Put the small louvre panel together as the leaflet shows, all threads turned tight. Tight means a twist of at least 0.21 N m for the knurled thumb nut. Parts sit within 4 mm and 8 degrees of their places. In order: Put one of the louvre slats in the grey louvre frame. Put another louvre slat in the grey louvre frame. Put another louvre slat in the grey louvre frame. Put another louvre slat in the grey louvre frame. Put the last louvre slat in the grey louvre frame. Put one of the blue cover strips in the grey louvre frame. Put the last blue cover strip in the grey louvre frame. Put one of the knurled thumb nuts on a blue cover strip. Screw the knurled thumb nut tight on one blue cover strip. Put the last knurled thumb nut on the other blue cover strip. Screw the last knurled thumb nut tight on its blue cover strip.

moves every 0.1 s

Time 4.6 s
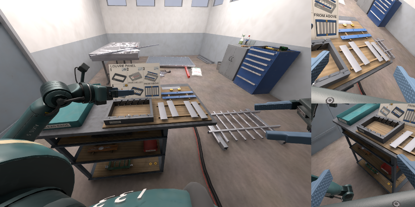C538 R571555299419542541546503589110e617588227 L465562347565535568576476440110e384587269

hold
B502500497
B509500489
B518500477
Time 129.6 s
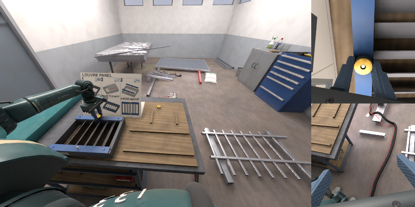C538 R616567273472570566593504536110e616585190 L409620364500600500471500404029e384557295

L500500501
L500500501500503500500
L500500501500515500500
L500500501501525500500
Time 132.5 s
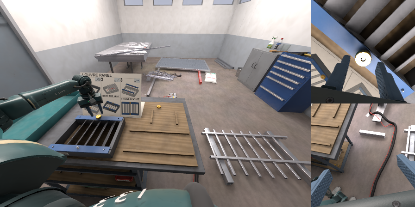C538 R616567273472570566593504536110e616585190 L409612364499600500411500454044e383554294

L501462500
L500463500
L500475500
hold
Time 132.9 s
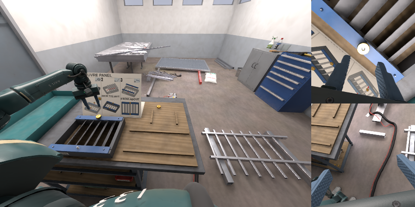C538 R616567273472570566593504536110e616585190 L409599364499600500411499454044e383551294

hold
hold
hold
B500500499
B500500493
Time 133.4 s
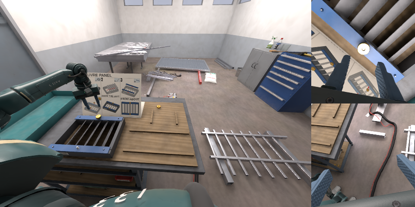C538 R616567273472570566593504536110e616585190 L409600364499600500411499454044e383551294

B500500481
B500500466
B500500452
B500500441
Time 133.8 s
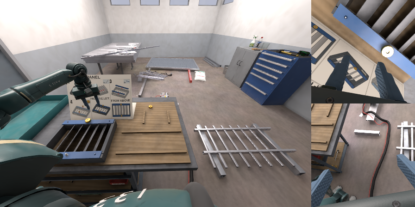C538 R616567273472570566593504536110e617585193 L409600364499600500411499454044e381551292

B500500431
B500500425
B500500422
B500500423
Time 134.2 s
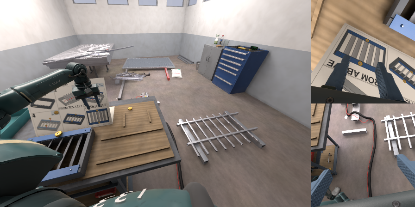C538 R616567273472570566593504536110e617585193 L409600364499600500411499454044e381551291

B500500426
B500500431
B500500440
B500500450
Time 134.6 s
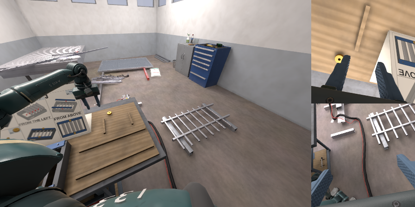C538 R616567273472570566593504536110e616585192 L409600364499600500411499454044e381551293

B500500462
B500500476
hold
hold
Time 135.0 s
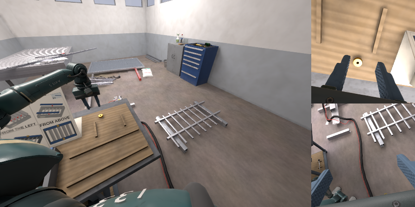C538 R616567273472570566593504536110e616585190 L409600364499600500411499454044e383551295

hold
hold
hold
L495511510500494500500
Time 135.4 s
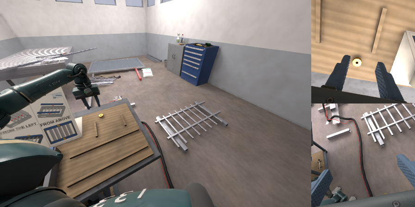C538 R616567273472570566593504536110e616585190 L409600365499600500411499454044e383551295

L491523520500489500500
L489530525500486500500
L489530525500486500500
L489529525500486500500
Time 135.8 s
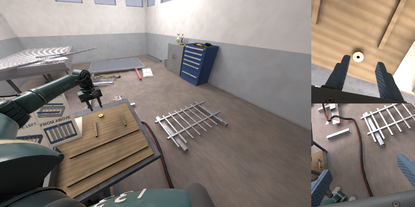C538 R616567273472570566593504536110e616585190 L404612375500600499422499437044e388556301

L489527523500487500500
L493517515501492500500
L497506506501497500500
hold
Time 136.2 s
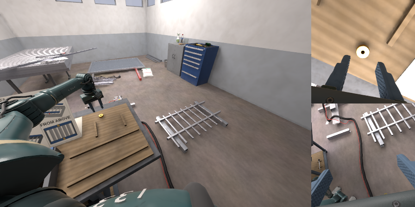C538 R616567273472570566593504536110e616585190 L402618380500600500429500430044e394559306

hold
L501516501
L500531501500499500500
L500535500
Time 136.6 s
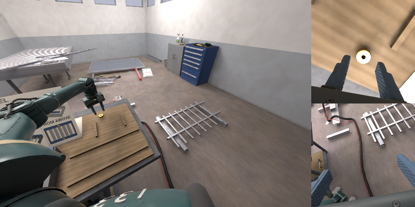C538 R616567273472570566593504536110e616585190 L402625380500600500429500429044e395561306

L500529500
L501522500
L500516500500500501460
L499510500500500501460
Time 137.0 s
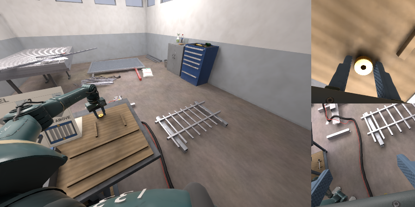C538 R616567273472570566593504536110e616585190 L402634380499600500429499429033e397564307

L500505500500500500462
hold
hold
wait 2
L500492500
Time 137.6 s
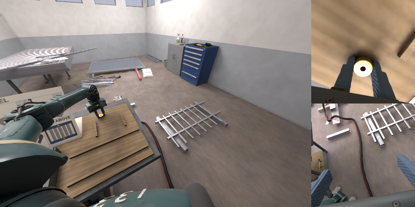C538 R616567273472570566593504536110e616585190 L402634380500600500429500429028e397565307

L501482499
L506469493501496500500
L513464483500491500500
L520469474500485500500
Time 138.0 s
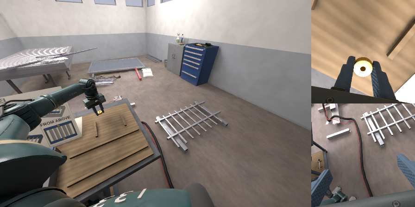C538 R616567273472570566593504536110e616585190 L405622376499600501436500423028e392561303

L525478468500481499500
L527483465499480499500
L528483464499480499500
L528483464499479500500
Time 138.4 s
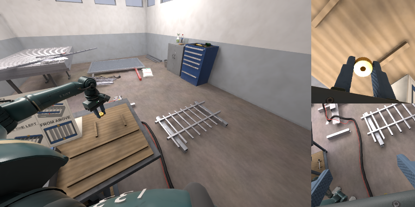C538 R616567273472570566593504536110e616585190 L417615361500600501460500408028e384556295

L526485466500480500500
L516490479500488500500
L507496492
L501500500499499499500
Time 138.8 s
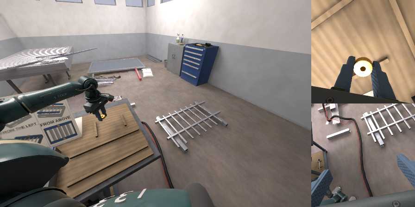C538 R616567273472570566593504536110e616585190 L422611354499600500474500404028e381553291

hold
L500500500
B500500501
B500500505
